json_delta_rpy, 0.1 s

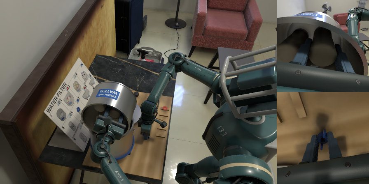R 416 -110 778, 0 1 -100, 0 100 1, 20. L 535 18 1085, -1 -100 0, -95 1 -33, 46. Base. Camera 333 682 1836, 12 -72 -69, -98 -20 3

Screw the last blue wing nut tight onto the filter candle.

{"right": {"position": {"x": 2.3, "y": -3.1, "z": 20.2}, "rotation": {"roll": 4.1, "pitch": 1.9, "yaw": -3.6}, "grip": 0.00}, "left": {"grip": 0.33}}
